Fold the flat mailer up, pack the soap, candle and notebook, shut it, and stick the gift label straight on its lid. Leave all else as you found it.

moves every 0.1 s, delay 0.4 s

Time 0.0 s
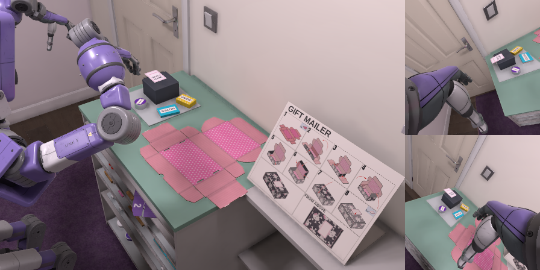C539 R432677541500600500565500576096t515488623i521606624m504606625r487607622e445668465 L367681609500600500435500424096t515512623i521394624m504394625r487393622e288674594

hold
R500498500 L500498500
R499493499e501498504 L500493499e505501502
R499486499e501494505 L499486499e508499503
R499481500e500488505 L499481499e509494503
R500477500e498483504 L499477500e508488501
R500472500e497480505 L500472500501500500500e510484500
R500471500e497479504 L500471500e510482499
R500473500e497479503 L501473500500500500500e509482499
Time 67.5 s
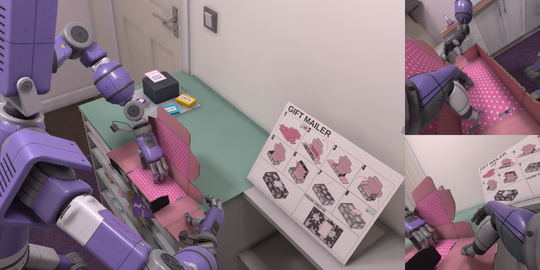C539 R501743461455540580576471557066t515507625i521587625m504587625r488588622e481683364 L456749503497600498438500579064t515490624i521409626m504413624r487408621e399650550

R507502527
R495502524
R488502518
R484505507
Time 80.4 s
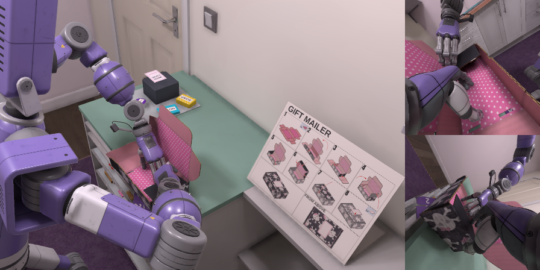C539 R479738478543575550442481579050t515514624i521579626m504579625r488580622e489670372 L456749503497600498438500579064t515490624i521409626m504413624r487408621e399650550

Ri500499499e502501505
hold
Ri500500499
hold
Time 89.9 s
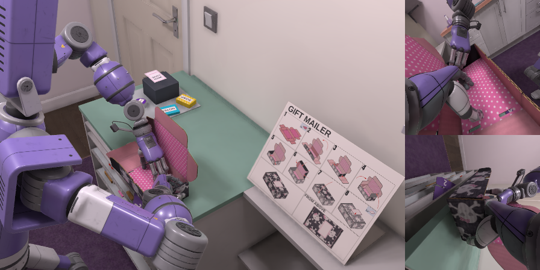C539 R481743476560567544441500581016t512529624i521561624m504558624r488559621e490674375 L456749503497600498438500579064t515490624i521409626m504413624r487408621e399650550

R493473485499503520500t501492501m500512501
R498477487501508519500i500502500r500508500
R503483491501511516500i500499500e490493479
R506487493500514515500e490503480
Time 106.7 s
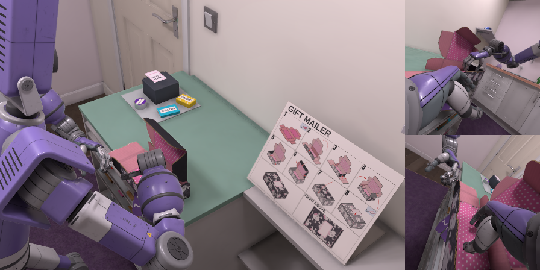C539 R461745483507600501481500598047t515516624i521577625m504578626r487578622e480703387 L407745501516545412404527497050t515486625i521420626m504421625r488420621e336673553

R501512495 Lt500501500m500499500
R502513495i500500501 Lt500502500
hold
Rt500499501
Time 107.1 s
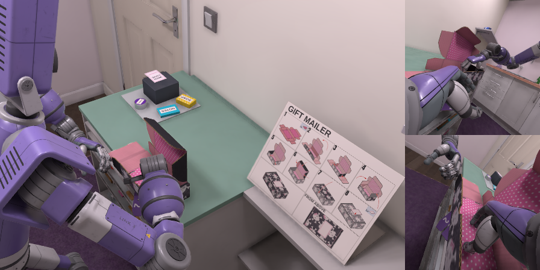C539 R461749483507600502481500598046t515516624i521577625m504578626r487578622e479704386 L407745501516546412404528497045t515483624i521423625m504423625r488421621e336673553

hold
R501513497498500500500
hold
Rt500498501
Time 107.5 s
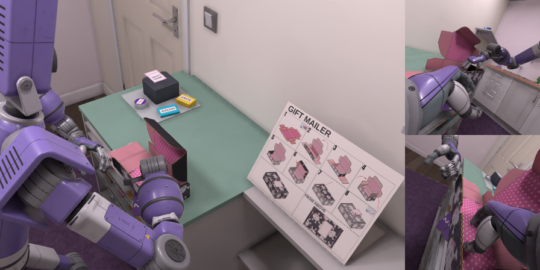C539 R461749483507600503481499598046t515517624i521578625m504578626r487578622e479704386 L407745501516545412404528497048t515485624i521422625m504422625r488421621e337673553

L502500501
hold
Ri500499501
hold
Rt500498500i500499500
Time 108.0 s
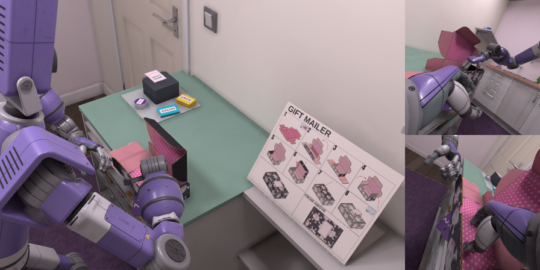C539 R461749483507600502481499598046t515517624i521578625m504578626r487578622e479704386 L407745501516545412404528497048t515485624i521422625m504422625r488421621e337673553

L507500505t500503500i500497500m500497500r500497500
L517500512
R502513496t501498501 L526500517500499500500
L530500518500498501500r500498500
Rt501497501 L531500514499495503500
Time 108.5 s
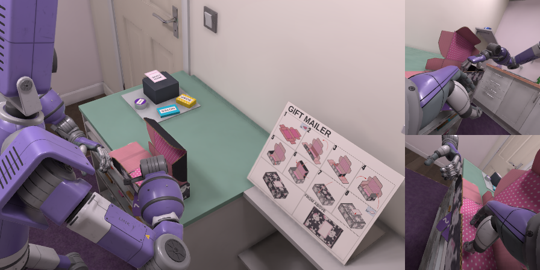C539 R461749483507600502481499598046t515517624i521577625m504578626r487578622e479704386 L408746502516546412404528497049t515485624i521421625m504421625r488421621e337673553

L533498507499490507500
Ri501498500 L532497498499486510500
L530495490498483512500
L521497489498486510500
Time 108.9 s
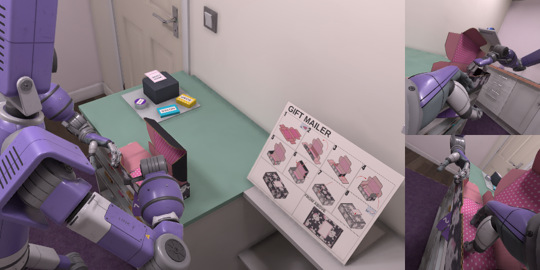C539 R461749483507600502481499598046t515517624i521578625m504578626r487578622e479704386 L419745508518545413404526494053t515487624i521419625m504419625r487418621e343675555

L511499492i500496501
Rt500496500 L503500498
Li500498500
hold
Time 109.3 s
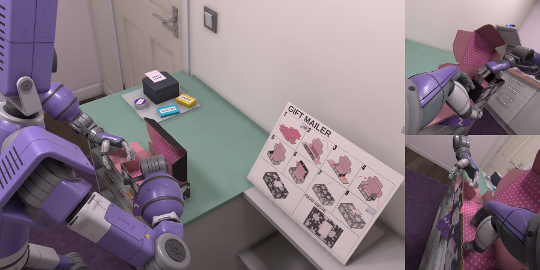C539 R461749483507600502481500598046t515517625i521578625m504578626r487578622e479704386 L431744506529546416404511474053t515487624i521421625m504419625r488418621e343676554

L502500499t500496500i500503500m500503500r500503500
Ri500498501 L504500495500498501500t500495500i500505500m500505500r500505500
L507500492499496503500t500495500i500505500
L507500491499496503500t500496500i500505500m500505500r500505500
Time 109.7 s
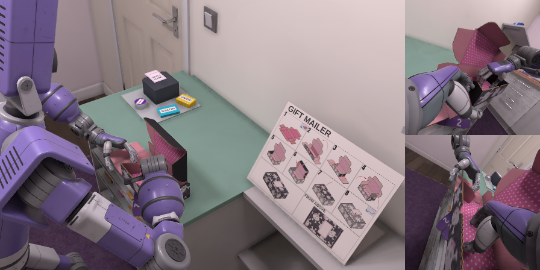C539 R461749483507600502481499598046t515517624i521577625m504578626r487578622e479704386 L432744506530547417405511472054t515487624i521418625m504419625r488418621e343676554

L506499493499497502500t500496500i500505500m500505500r500505500
Ri500499500 L505499494499497502500t500496500i500505500r500505500
L505499494500497502500t500496500i500505500m500505500r500505500
Rt500497501 L505500494500497502500t500496500i500502500m500504500r500504500
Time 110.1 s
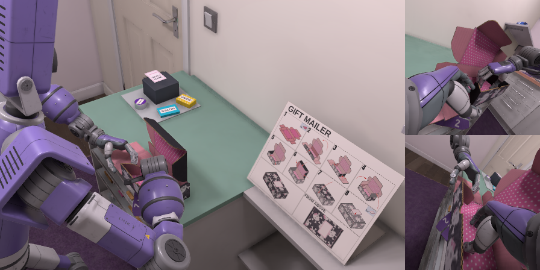C539 R461749483506600503481498598046t515516624i521577626m504578626r487578622e479704386 L434744503532547418406508468044t515482624i521423625m504424625r488423621e343677554

L504500494499497502500t500496500i500499500m500504500r500504500
L503500495499497502500t500495500m500505500r500504500
Rt499496501 L503500494499497502500t500495500r500504500
L503500495499497502500t500495500m500505500r500504500
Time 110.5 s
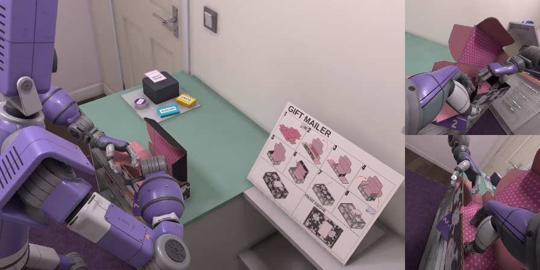C539 R461749483506600503481499598046t515517624i521577625m504578626r487578622e479704386 L435743501534547419407505464034t515478625i521429625m504430625r488429621e342679553

L502500495499497502500t500495500m500499500r500504500
Ri500499500 L502500496t500495500r500504500
L501500496500498501500t500496500m500498500r500504500
L502500497t499495500r500504500
